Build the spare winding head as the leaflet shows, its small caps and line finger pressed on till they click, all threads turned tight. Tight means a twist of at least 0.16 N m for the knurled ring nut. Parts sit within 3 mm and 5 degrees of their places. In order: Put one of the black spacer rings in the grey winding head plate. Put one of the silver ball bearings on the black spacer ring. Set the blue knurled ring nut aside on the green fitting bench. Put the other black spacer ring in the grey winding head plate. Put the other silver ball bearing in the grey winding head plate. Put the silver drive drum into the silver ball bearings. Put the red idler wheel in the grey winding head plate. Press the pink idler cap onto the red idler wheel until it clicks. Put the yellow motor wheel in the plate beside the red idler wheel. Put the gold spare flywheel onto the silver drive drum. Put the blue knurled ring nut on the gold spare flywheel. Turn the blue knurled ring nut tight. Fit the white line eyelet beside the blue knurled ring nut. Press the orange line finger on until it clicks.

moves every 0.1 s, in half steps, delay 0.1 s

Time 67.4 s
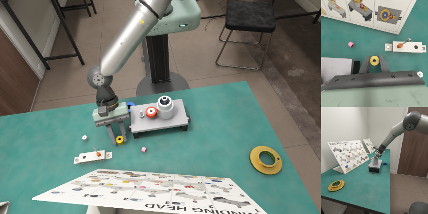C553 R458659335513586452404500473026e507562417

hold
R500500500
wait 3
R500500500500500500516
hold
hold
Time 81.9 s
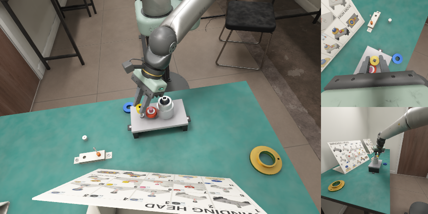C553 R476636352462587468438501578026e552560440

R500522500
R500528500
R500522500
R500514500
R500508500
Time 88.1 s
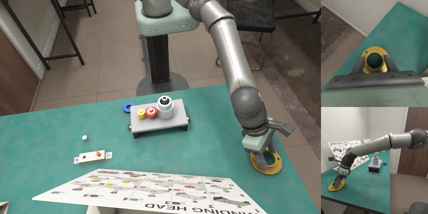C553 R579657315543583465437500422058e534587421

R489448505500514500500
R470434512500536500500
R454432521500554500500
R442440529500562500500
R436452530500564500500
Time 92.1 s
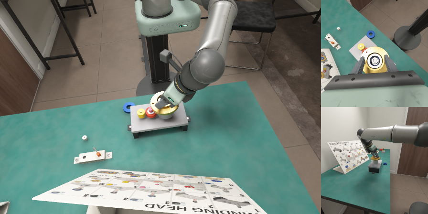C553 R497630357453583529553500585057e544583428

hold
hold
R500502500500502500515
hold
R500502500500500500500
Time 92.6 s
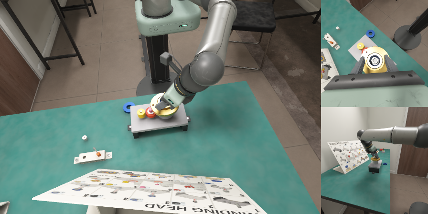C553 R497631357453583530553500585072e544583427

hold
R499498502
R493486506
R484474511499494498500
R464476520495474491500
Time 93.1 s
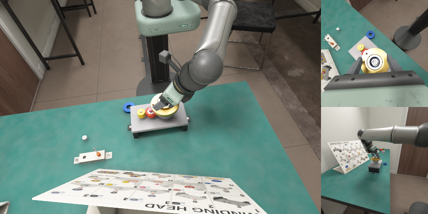C553 R494627358453584527549500587072e545582429

R450484530493452483500
R445490534493442483500
R446498531496440485500
R448502531498438486500e518442534
R451502532499436488500e506436529
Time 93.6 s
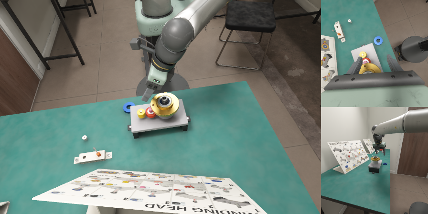C553 R481626366459591501502500600072e555567441

R450506530500434494500e497432526
R452510528500432500500e485430521
R455518525499432504500e478430519
R459524524496436507500e469430515
R465528516493442510500e458428512
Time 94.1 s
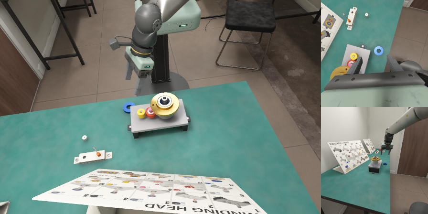C553 R468630374467591476442501582072e550548446

R472532512489448511500e434414508
R479532508489456511500e418414504
R485528506489464511500e435446497
R491528505490468509500e482498486
R492528502490468507500e518540476
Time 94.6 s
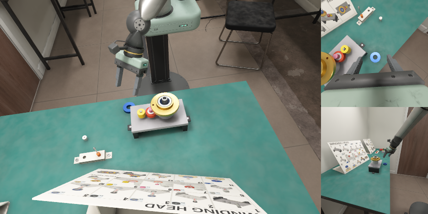C553 R463639376472585455415500553072e536533445

R493538498484462509500e541582462
R496548495477454508500e544614448
R498542492479460508500
R496532495485474506500
R499520496490488503500
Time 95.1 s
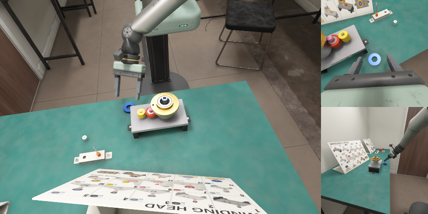C553 R462650375485574434402499521072e543556435

hold
hold
R501514496502498499492
R502528491
R499534488500500500500
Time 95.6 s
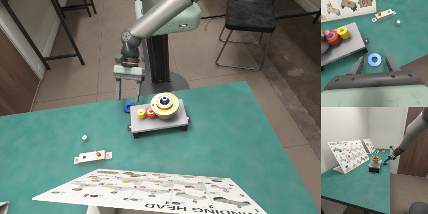C553 R462655374486574434402500520064e543561432

R499532488
R500526492
R501516496
R499508498
hold
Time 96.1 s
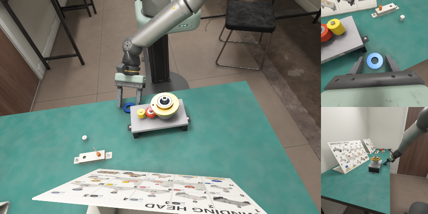C553 R462660372486573434402500520064e542566430

hold
hold
R500500500500500500460
R500500500500500500460
R500500500500500500460
R500500500500500500490
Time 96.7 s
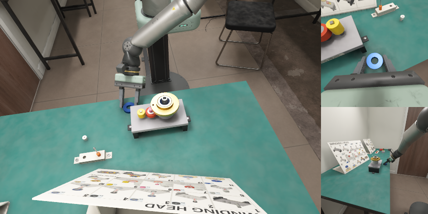C553 R461660372486573434402500520048e542566430

R500490500500500500490
R500474500500500500490
R500448500
R500424500500496500500
R504408499500494500500e493422533
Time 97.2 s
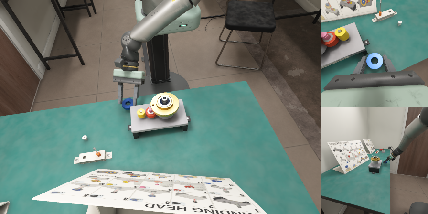C553 R462649372487573433402500519048e542556433

R509404495500494500500e493420541
R520406490500492500500e497422549
R536414482500492500500e503430555
R555428472500492500500e511444555
R571446466500492500500e521462552
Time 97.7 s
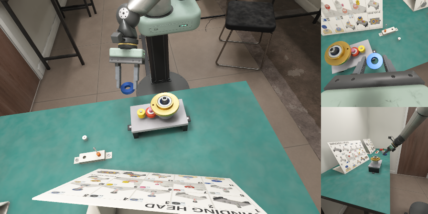C553 R472623367492573433401500511048e542537447

R582468461500492500500e524480543
R588482457500492500500e526494532
R586492458499494498500e525502524
R582498461500494500500
R566504469500494500500
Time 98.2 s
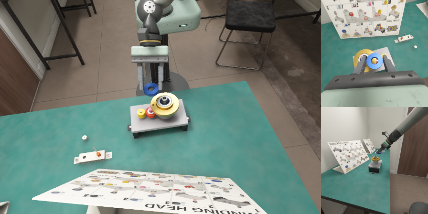C553 R495620356497574432400500504048e549535456

R540510481
R520512490
hold
hold
hold
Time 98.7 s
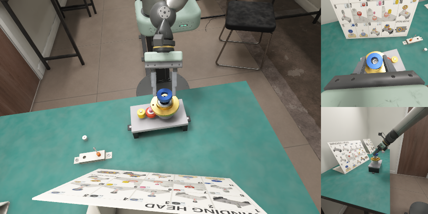C553 R499622354498574432400500504048e550536456

R500506500
R500512500
R500514500
R500512500
R498512501
R498512501500502500500
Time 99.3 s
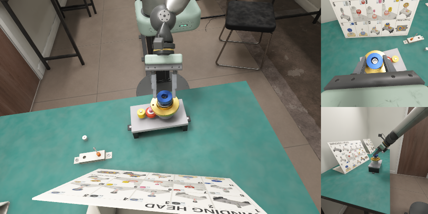C553 R499625354498574432400500504048e551538454

R498506501500516500500
R498504501500532500500
R498504501500538500500
R499506502500538500500e501490512
R499506502502538499500e502494508
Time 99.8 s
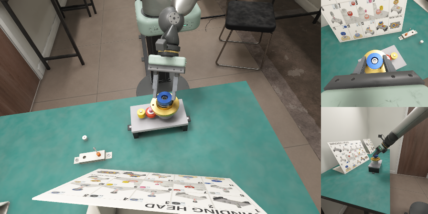C553 R498625354482573434404500527048e553537458

R498506501502536499500e527528507
R498506501500536500500
R498504501500536500500
R498504501500526500500
hold
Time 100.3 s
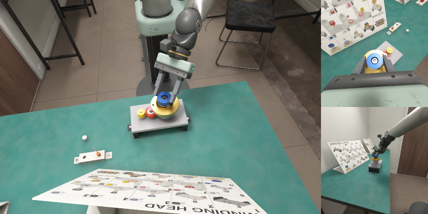C553 R498625354461574445419500558048e565553460

hold
hold
R500504500500496500513
R500502500504488499500
R500504500525474487500
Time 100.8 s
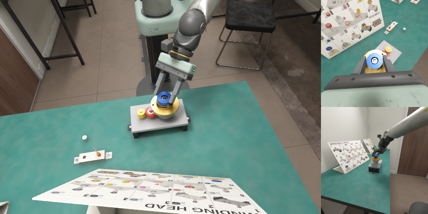C553 R498626355462574444418500557061e563550460

R504504501547458475500
R502504499558444476500
R505502503563436480500
R504504507565428488500
R500502508562420497500e434532425
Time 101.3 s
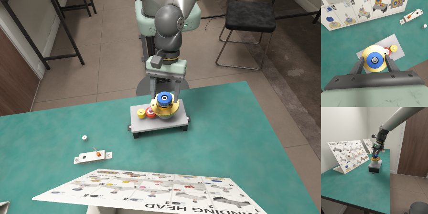C553 R499627355498599483400499504061e538540442

R500502506538408504500e456522454
R499502504515396502500
R499498502502392499500
R500498500500392500500
R500500500500392500500
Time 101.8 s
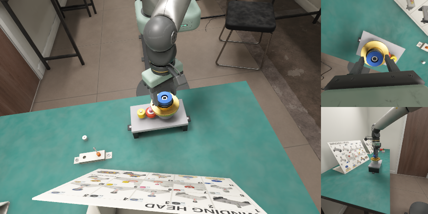C553 R499627356500600500432500426061e529539436

R500500500500392500500
R500500500500392500500
R500500500500392500500
R500500500500392500500
R500500500502392499500
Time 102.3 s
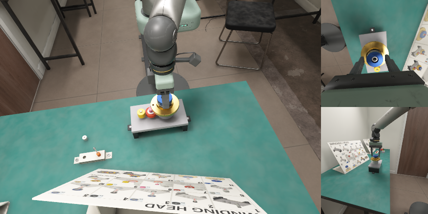C553 R499627356500600500529500404061e520533436

R500500500500398500500
R500500500500410500500
R502500499500446500500
R499500498500482500500
hold
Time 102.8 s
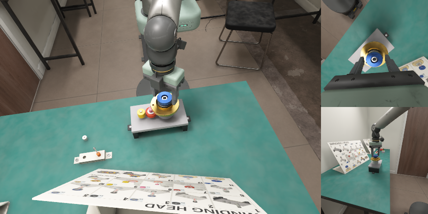C553 R499627356500600500586500450061e515531436

hold
R500500500500502500482
hold
hold
hold
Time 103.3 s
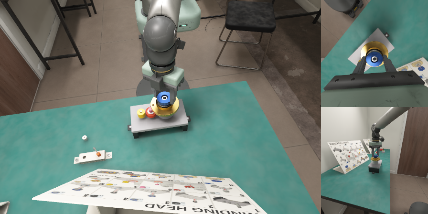C553 R499627356500600500586500450049e515531436

R501500502500506500500
R501500502500544500500
R501500502500582500500
R501500502499600498500
R501500502499604498500e535518499
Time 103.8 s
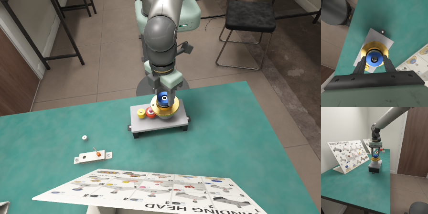C553 R499627356500600500541500409049e519532436

R501500502500604500500
R501500502500604500500
R501500502500604500500
R501500502500604500500
R501500502500604500500
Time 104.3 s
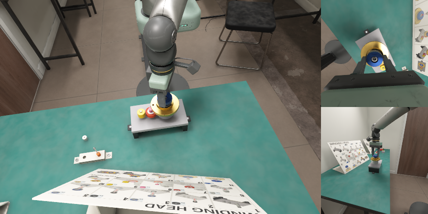C553 R499627356500600500447500415049e527538436

R501502502500602500500
R501502502500604500500
R501502502502604499500
R501502502502604499500
R501502502500604500500
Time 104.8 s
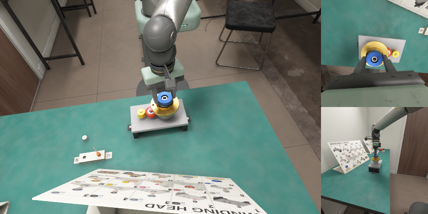C553 R499627356500600500401500487049e534544435

R501502502500604500500
R501502502502602499500
R501502502502602499500e522530496
R501502502500604500500
R501502502500604500500
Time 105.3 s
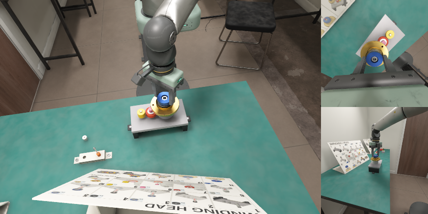C553 R499628356500600500442500582049e539550435

R501502502502604499500
R501502502502604499500
R501502502500602500500
R501502502500602500500
R501502502502602499500e514530498
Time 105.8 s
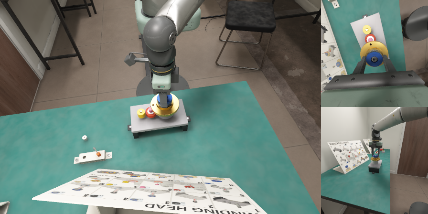C553 R499628356500600500536500593049e543556434

R501502502502604499500
R501502502500596500500
R501502502500560500500
R501502502502520499500
hold
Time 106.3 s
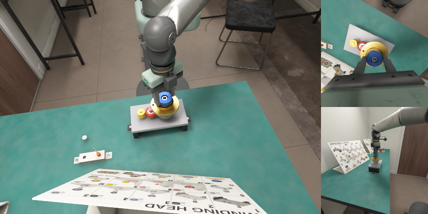C553 R499628356500600500580500560049e545561434

hold
R501502502502494499512
R501502502502484499500
R501500502500450500500
R500498500500416500500
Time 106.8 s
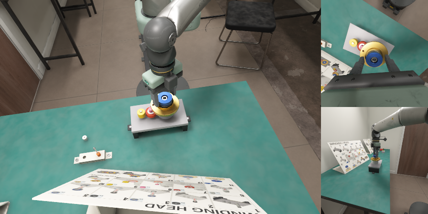C553 R499628356500600500568500573061e544560434

R500500500500400500500
R499500498500398500500
R500498500500398500500e492484500
R500500500500400500500
R500500500500400500500
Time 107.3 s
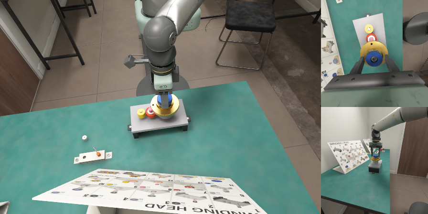C553 R499628356500600500479500598061e541554434

R500500500500398500500
R500500500500398500500
R500500500500400500500
R500498500500400500500
R500500500498400501500
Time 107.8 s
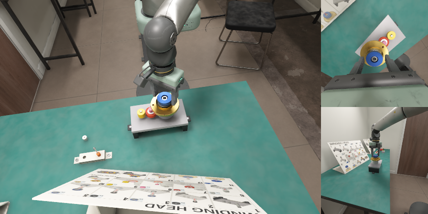C553 R499628356500600500407500537061e537547435

R500500500499400498500
R500500500500398500500e482482501
R498500499500398500500
R500498500500400500500
R500498500500400500500
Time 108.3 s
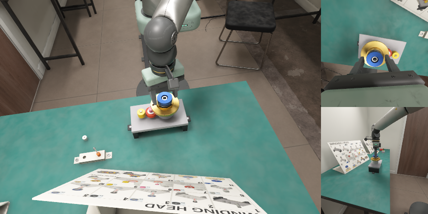C553 R498628356500600500422500437061e531541436

R501500502500400500500
R500500500500398500500
R498500501499398498500
R502500499499400498500
R500500500500400500500
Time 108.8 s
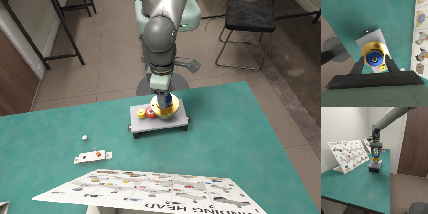C553 R499628356500600500509500400061e524535436

R499500498500398500500
R500500500500400500500
R500498500500400500500
R501500502500406500500e481490499
R500500500500442500500
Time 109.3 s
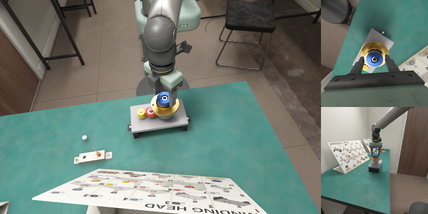C553 R499628356500600500584500445061e516531436

hold
R500500500500498500500
hold
R500500500500500500482
hold
hold
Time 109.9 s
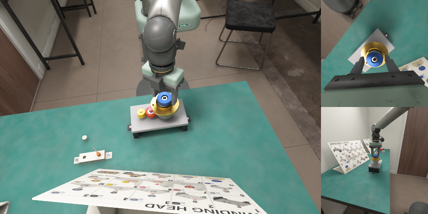C553 R499628356500600500586500448049e516531436

hold
R500500500500508500500
R500500500500544500500
R500500500500582500500
R500500500500600500500
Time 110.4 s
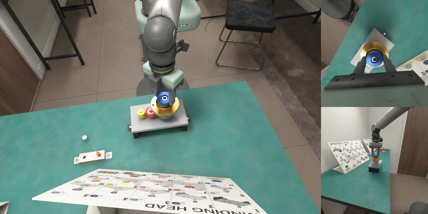C553 R499628356500600500557500418049e519532436

R500500500500602500500
R498500501500602500500
R498500501500604500500
R498500501500602500500
R499500502500602500500
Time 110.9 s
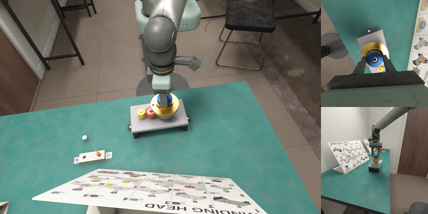C553 R499628356500600500472500404049e526537436

R499500502502602501500
R499500502502602501500
R499500502502602499500
R499500502500604500500
R499500502502602499500
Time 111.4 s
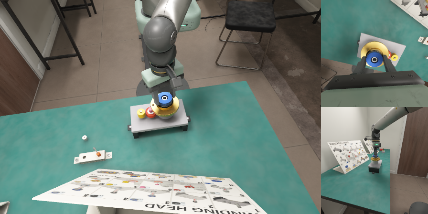C553 R499628356500600499402500480049e533543436

R499500502502602499500e526532497
R501500504502602499500
R501500504502602499500
R501500504502602499500
R501500504502602499500
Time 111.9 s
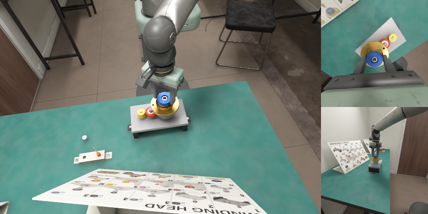C553 R498628356500600500422500563049e539550435

R501500502500602500500
R501500502500602500500
R502500501502602499500
R502500501502604499500
R502500501500604500500
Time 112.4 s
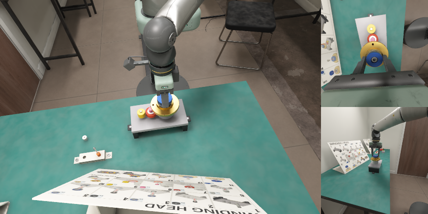C553 R498628356500600500520500598049e542556434

R502500501500602500500
R502500501502602499500e511528495
R502500499500594500500
R502500499500558500500
R502500499500520500500
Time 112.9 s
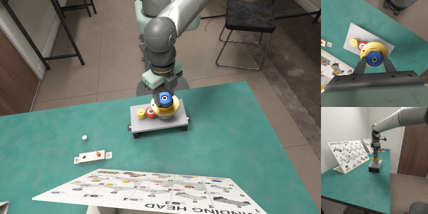C553 R499628356500600500581500558049e545562433

hold
hold
R502500499500494500512
R502500499499482498500
R500500500500448500500
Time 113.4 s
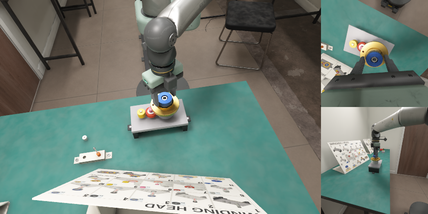C553 R499628356500600500578500563061e545561433

R496502501500414500500
R500500500500400500500
R500500500500398500500
R500500500500398500500e490482503
R498500501500398500500
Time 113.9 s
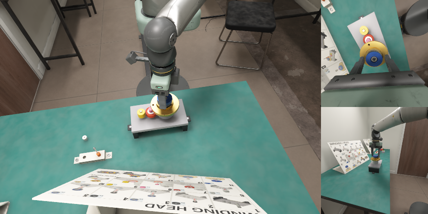C553 R499628356500600500499500600061e542556434

R500500500500398500500
R500498500500396500500
R500500500500396500500
R500500500500398500500e488480503
R500500500500398500500
